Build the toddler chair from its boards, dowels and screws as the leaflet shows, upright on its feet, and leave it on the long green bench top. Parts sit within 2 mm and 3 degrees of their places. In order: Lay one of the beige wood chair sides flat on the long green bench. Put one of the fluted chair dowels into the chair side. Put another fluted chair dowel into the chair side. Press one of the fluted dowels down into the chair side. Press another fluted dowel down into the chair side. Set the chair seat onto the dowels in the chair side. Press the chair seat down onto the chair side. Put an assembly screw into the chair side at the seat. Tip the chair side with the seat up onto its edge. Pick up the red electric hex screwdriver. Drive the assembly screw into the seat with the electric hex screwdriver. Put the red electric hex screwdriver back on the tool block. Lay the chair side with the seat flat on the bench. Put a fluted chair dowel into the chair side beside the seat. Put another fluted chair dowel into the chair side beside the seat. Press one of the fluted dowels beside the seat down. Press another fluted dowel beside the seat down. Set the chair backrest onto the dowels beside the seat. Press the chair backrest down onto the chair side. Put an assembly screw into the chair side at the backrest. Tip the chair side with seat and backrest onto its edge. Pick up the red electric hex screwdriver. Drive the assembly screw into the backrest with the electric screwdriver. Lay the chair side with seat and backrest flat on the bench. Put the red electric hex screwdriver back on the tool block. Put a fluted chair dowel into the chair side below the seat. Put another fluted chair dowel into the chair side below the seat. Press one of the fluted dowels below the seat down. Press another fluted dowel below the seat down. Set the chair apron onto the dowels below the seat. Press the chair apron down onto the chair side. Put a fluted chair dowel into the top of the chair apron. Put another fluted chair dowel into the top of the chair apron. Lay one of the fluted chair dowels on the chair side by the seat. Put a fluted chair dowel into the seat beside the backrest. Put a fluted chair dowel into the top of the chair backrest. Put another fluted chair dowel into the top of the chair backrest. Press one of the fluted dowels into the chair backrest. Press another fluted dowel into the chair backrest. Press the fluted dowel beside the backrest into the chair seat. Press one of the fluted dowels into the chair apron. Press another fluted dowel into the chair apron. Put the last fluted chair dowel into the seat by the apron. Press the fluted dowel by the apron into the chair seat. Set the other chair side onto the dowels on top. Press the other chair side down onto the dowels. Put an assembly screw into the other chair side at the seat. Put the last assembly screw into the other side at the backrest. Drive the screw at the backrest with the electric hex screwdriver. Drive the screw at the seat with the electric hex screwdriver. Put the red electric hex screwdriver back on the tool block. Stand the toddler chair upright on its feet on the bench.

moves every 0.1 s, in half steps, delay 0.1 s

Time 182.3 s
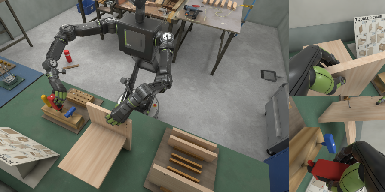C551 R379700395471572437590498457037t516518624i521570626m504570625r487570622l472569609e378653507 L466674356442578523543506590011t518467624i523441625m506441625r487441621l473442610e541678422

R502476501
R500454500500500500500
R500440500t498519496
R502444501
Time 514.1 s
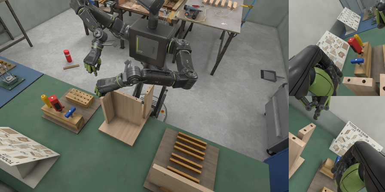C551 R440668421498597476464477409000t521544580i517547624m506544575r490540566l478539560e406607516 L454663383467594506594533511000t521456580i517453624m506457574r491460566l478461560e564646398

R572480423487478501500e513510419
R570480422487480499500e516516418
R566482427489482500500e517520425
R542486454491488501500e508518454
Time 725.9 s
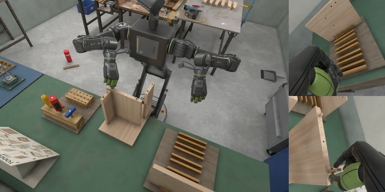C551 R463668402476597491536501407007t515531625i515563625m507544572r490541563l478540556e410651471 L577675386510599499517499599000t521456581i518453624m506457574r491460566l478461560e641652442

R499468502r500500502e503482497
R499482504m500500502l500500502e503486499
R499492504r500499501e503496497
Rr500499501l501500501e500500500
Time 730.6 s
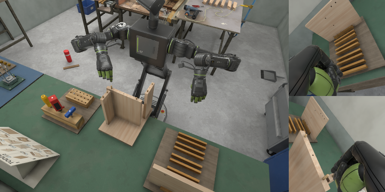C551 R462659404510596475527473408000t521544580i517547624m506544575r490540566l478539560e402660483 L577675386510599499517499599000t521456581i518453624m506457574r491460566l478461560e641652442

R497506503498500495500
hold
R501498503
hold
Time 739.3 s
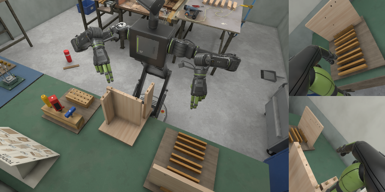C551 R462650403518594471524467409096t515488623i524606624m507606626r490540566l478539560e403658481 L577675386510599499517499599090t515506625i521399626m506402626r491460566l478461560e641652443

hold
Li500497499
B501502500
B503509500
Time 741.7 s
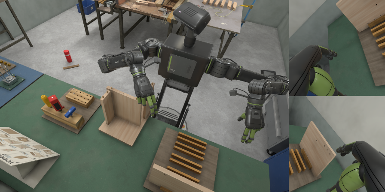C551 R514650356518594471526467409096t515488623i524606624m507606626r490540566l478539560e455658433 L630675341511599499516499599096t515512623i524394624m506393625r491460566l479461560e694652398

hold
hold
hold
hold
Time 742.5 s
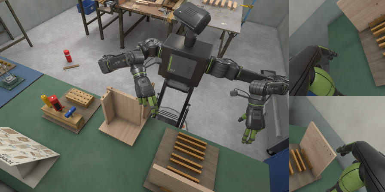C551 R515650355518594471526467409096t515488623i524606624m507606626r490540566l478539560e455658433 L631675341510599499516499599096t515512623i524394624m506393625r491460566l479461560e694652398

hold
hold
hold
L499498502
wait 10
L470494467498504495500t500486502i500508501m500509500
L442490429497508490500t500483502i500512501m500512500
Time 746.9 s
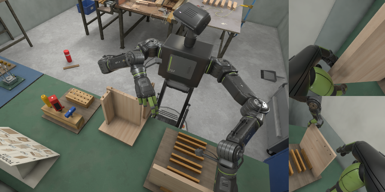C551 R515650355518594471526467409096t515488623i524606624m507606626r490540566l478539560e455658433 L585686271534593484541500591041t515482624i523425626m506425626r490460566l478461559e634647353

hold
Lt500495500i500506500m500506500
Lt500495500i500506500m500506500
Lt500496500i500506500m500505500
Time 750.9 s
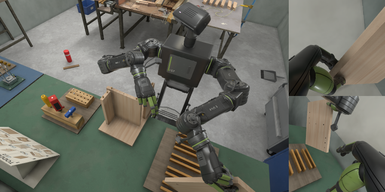C551 R515650355518594471526467409096t515488623i524606624m507606626r490540566l478539560e455657433 L574635274588527461541500591011t517467624i523441626m507442625r490458556l478458551e604625359

Lt504453470r499499499
hold
hold
L504492506
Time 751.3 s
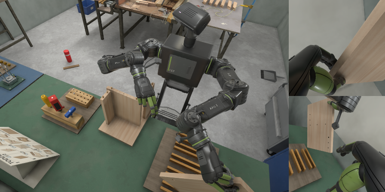C551 R515650355518594471526467409096t515488623i524606624m507606626r490540566l478539560e455657433 L574634274588527460541499591011t517467624i523441626m507441625r489457556l478458551e604625359

R502474505 L508476518
R500432504 L516450536497500501500
R500400504 L520428551
R502392505 L523422556e530456516
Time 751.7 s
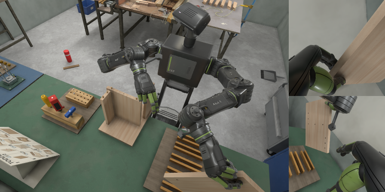C551 R515641355518594471526467409096t515488623i524606624m507606626r490540566l478539560e456654431 L576628278588527460541500591011t518467624i523441626m507441625r489457556l478458551e607622359

R502394505 L523424555e525458519
R501394503 L524426553t503453470e523462518
R499396502 L518442542e514474514
R499396502 Le501488507
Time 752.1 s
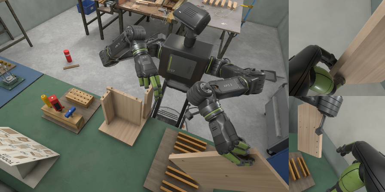C551 R515618355518594472526467409096t515488623i524606624m507606626r490540566l478539560e461639426 L581613289588527460542501591011t517467624i523441626m507441625r489457556l478458551e615613363

R499396502 L500490506
R499394502499502502500
R500418504
R501460507
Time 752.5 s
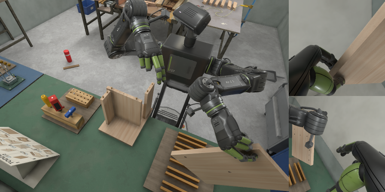C551 R515596355518594472526468409096t515488623i524606624m507606626r490540566l478539560e470622424 L581612290588527460541500591011t516467624i523441626m507441625r489457556l478458551e616611364

R500490506
hold
L500494504
hold
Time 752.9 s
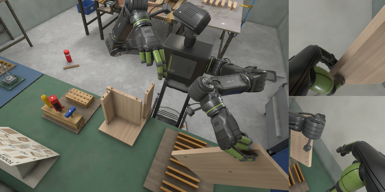C551 R515594355518594471526467409096t515488623i524606624m507606626r490540566l478539560e473618424 L581612290588527460541500591011t516467624i523441626m507441625r489457556l478458551e616611364

Lt503453471
L501494507
R502498505
hold
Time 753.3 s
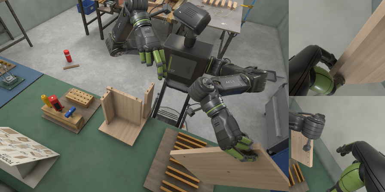C551 R515594355518594471526467409096t515488623i524606624m507606626r490540566l478539560e473618424 L582612290588527460541500591011t516467624i523441626m507441625r489457556l478458551e616611364

hold
hold
R500496504 L499492504
R499486504e502488501 L498482506e491490501
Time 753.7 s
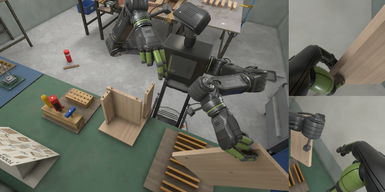C551 R515594355518594471526467409096t515488623i524606624m507606626r490540566l478539560e473618424 L582612290588527460541500591011t516467624i523441626m507441625r489457556l478458551e616611364

R500470506e500472500 L500466506e493474501
R500458506e501462498 L500452506500500500500e494462500
R500458506e499462497 L500454506e494460498
R500470504e499472497 L500466504e494470498
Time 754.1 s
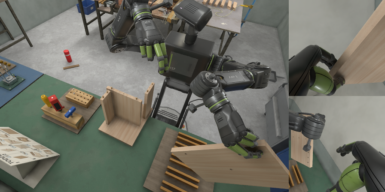C551 R515588355518594471526467409096t515488623i524606624m507606626r490540566l478539560e473613424 L582606290588527460541500591011t516467624i523441626m507441625r489457556l478458551e616606364

R499486502 L501482503
hold
hold
hold
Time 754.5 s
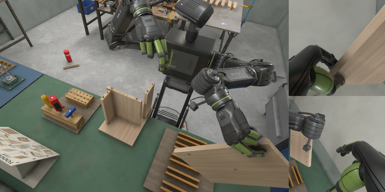C551 R515585355518594471526467409096t515488623i524606624m507606626r490540566l478539560e473609424 L582603290588527460541500591011t516467624i523441626m507441625r489457556l478458551e616602364

hold
hold
B496495493
B488485481
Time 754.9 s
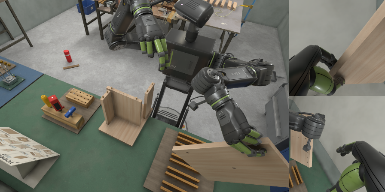C551 R515585355518594471526467409096t515488623i524606624m507606626r490540566l478539560e473609424 L581603290588527460541500591011t516467624i523441626m507441625r489457556l478458551e616602364

R495496513 B479475468
L486484524 B471467456
B464460447
B460455441
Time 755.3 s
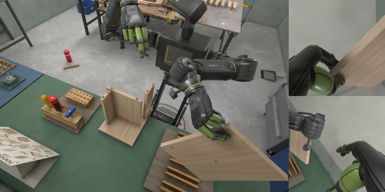C551 R498585376514594470516468407096t515488623i524606624m507606626r490540566l478539560e464609445 L557603304583527451551500586011t517467624i523441626m507441625r489457556l478458551e602601372

Lt502454472i495528485 B458453437
B458454437
B460457441
B465461448
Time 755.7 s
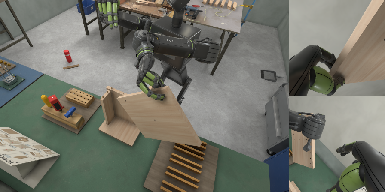C551 R472584419509594467498467406096t515488623i524606624m507606626r490540566l478539560e453609490 L517602337572527436566500575011t516467624i524441626m507441626r489457556l478458551e575601394

Li494527487m498526484 B471467456
B479475467
B487485480
hold
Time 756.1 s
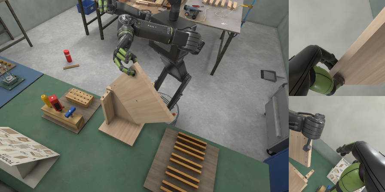C551 R461584448505594466487467407096t515488623i524606624m507606626r490540566l478539560e451609524 L496602361564526428574500567011t516467624i524441626m506441626r489457556l478458551e558602412

hold
hold
hold
hold
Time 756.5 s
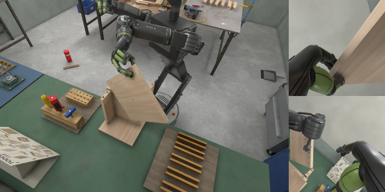C551 R461585446504594467487468406096t515488623i524606624m507606626r490540566l478539560e451609527 L495604359564528428575499567011t516467624i524441626m505441626r489457556l478458551e557602414

Li494528485
hold
hold
hold
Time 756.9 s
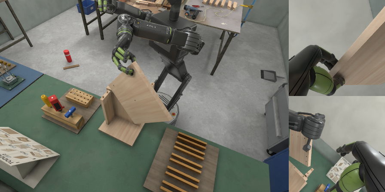C551 R461584448504594466487467407096t515488623i524606624m507606626r490540566l478539560e450609527 L496602361564527428575500566011t516467624i524442626m505441625r489457556l478458551e557602414

hold
R503498503 L525462519
L545428538
L556408548
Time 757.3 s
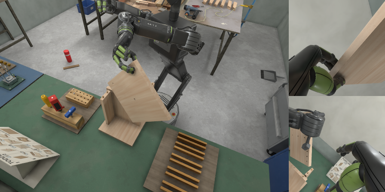C551 R461585447505594467486468406096t515488623i524606624m507606626r490540566l478539560e450609527 L498598363564527428575500566011t517468624i524441626m505442625r489457556l478458551e558601414

L553414549500502500500m499524486
L547418554
L538426561501504498500e527464524
L521448575501510498500t502453472i494526486m498525484e523468522
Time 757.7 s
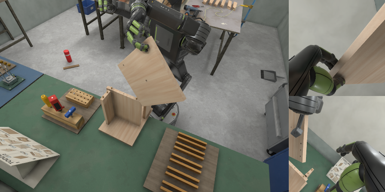C551 R462584448504594466487467406096t515488623i524606624m507606626r490540566l478539560e450609528 L508583371563527427576500565011t516468624i525442626m507441626r489457556l478458551e566593417

L507474591498514499500e520470525
L487504596498518499500e515468532
L475522595498520499500e511464541
L467534592499520497500e500470539
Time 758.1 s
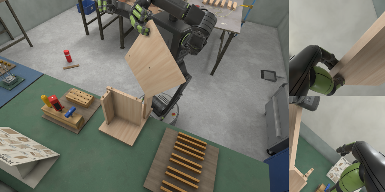C551 R461585447504594467487467406096t515488623i524606624m507606626r490540566l478539560e450609527 L509579391554525420583500556011t516468624i524442626m506442625r489457556l478458551e572585423

L465538592501518498500e485484526
L464538589501518498500e481486527
L465538587500520500500e482482534
L468538586500520500500e478488532
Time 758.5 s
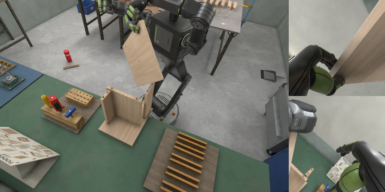C551 R461585448504594466487467406096t515488623i524606624m507606626r490540566l478539560e450609527 L500588410542524412590499543011t516468624i524442625m506442625r489457556l478458551e571580430

L470540585499520497500e469496524
L472548579499518497500e462502519
L474558569500516500500t502453472i494527486e462506515
L483576543500510500500e464514503
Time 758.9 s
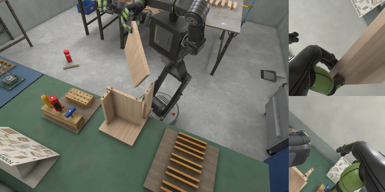C551 R461584448504594466487467406096t515488623i524606624m507606626r490540566l478539560e450609527 L493599427529523407596498529011t516468624i524442625m506442625r489457556l478458551e565578436

L495580517500506500500e475512498
L504552501e489506500
Le497500501
hold
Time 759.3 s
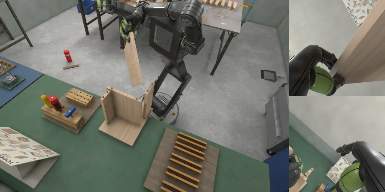C551 R461585448505594466486467406096t515488623i524606624m507606626r490540566l478539560e450609527 L491613430525523406597499525011t516468624i525442625m506442625r489457556l478458551e560580436

hold
hold
hold
L500494504
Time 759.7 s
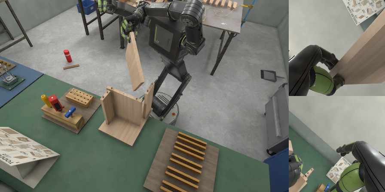C551 R461585448504594466487467406096t515488623i524606624m507606626r490540566l478539560e450609527 L491613430525523406597499525011t516468624i525442625m506442625r489457556l478458551e560580436

hold
hold
hold
R501526503492502488500t500507501i500495501m500495499
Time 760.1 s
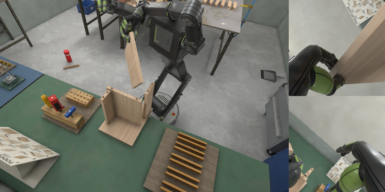C551 R461585448504594466487467406096t515488623i524606624m507606626r490540566l478539560e450609527 L491613430525523406597499525011t516468624i525442625m506442625r489457556l478458551e560580436

R495556507482506475500t500513501i500488501m500488499
R488570513478506470500t500514501i500486501m500488500
R490570515478506470500i500488500m500487501
R493570512480506470500t500506501i500489500m500487501
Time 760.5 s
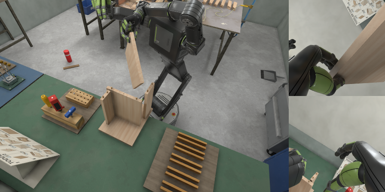C551 R460596448518587454477459412078t515500624i524592626m507594625r490540566l478539560e443623533 L491613430525523406597498525011t516468624i525442625m506442625r489457556l478458551e560580436

R496570509480506470500t500501498i500489500m500488500
R498572510480504470500t500502498i500489500m500488500
R500574511480504468500t500508499i500495500m500495500
R500576511480506468500t500511500i500495500m500495500e502594559
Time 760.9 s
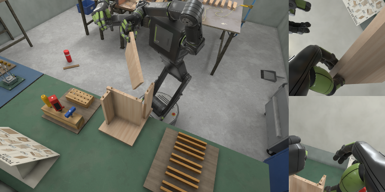C551 R458612450534573441463453420057t515506624i524578626m506578626r490540566l478539560e438645543 L491613430525523406597499525011t516468624i525442625m506442625r489457556l478458551e560580436

R499580513481506471500t500506500i500499500m500499500
R503582514480506470500t500512499i499491499m500492498r500500499l501501499
R506584513480506470500t500503500i500499500m500499500r499500500
R507586514480506470500t500507499i500497499m500497499
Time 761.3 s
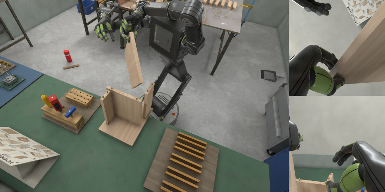C551 R458629452545554429448452430039t515518624i523572625m506572625r490540566l479539560e440666556 L491613430525523406597499525011t516468624i525442625m506442625r489457556l478458551e560580436

R509588514480506470500t500499500i501503500m500503500
R511588515480506470500m500502500
R509590514481506471500r501500500
R509592514481506471500
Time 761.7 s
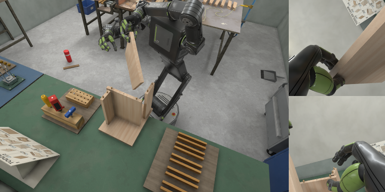C551 R460647455551532420434455440041t515519624i524574625m507575625r490540566l479539559e450685569 L491613430525523406597499525011t516468624i525442625m506442625r489457556l478458551e560580436

R510592513479506472500
R512590513479506472500
R512590513480506470500
R515588510480506470500
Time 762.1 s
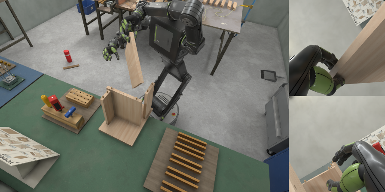C551 R461664457552511415424461449041t515518624i524575625m507575625r490540566l479539559e465700578 L491613430525523406597499525011t516468624i525442625m506442625r489457556l478458551e560580436

R519584507480506470500
R524578505480506470500
R532572502480506470500
R543562496480506470500
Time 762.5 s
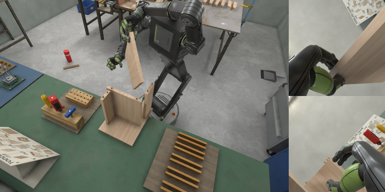C551 R464684459546483413413474459041t515518624i524575625m507575625r490540566l479539559e473704584 L491613430525523406597499525011t516468624i525442625m506442625r489457556l478458551e560580436

R549554490480506470500 Li493528485m498524485
R559544483479506472500
R567538479481506473500
R570534476481506471500
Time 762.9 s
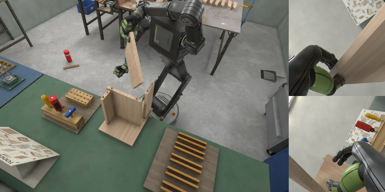C551 R475695456535461415406488467041t515518624i524575625m507575625r490540566l479539559e484712579 L491613430525523406597499525011t516468624i524442625m507442625r489457556l478458551e560580436

R567530477481506473500
R545518486488504482500
hold
hold
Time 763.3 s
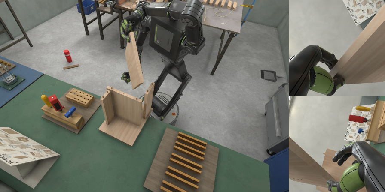C551 R485700452524447419404500471041t515518624i524575625m507575625r490540566l479539559e497720570 L491613430525523406597499525011t516468624i524442625m507442625r489457556l478458551e560580436

hold
hold
hold
R516484481500500496500
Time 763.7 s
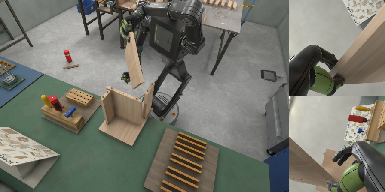C551 R485700452525447419404500471041t515518624i524575625m507575625r490540566l479539559e497720570 L491613430525523406597499525011t516468624i524442625m507442625r489457556l478458551e559580436

R527472459499500491500
R528468453
R520470456
R513470458
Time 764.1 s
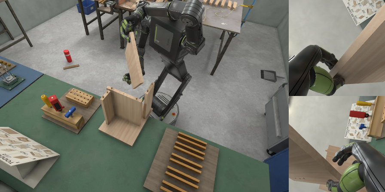C551 R489695444523446419404504471041t515518624i524575625m507575625r490540566l479539559e503722564 L491613430525523406597499525011t516468624i524442625m507442625r489457556l478458551e559580436

R511470461
R507480477
hold
hold
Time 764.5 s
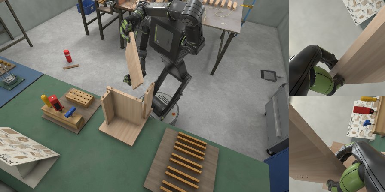C551 R491690437523446419405504470041t515518624i524575625m507575625r490540566l479539559e507723556 L491613430525523406597499525011t516468624i524442625m507442625r489457556l478458551e559580436

Rt500505500i500496500m500496500
hold
Ri500495500m500495500
Rt500503500i500496500m500496500
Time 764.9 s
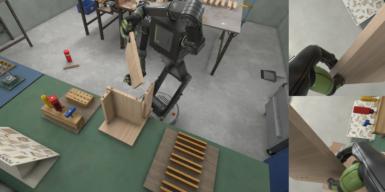C551 R491691437523446419405504470034t515522624i524571625m506571625r490540566l479539559e507723556 L491613430525523406597499525011t516468624i524442625m507442625r489457556l478458551e560580436

Rt500503500i500496500m500496500
Ri500496500m500496500
Rt500503500i500496500m500496500
Rt499503500i500496500m500496500
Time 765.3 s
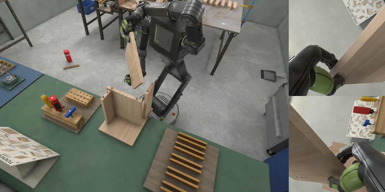C551 R491691437523446419405504470027t516525624i524567625m506567625r490540566l479539559e507723556 L491613430525523406597499525011t516468624i524442625m507442625r489457556l478458551e560580436

Rt499503500i500496500m500495500
Rt500504500i500495500m500495500
Rt500504500i500495500m500495500
Rt500504500i500495500m500495500
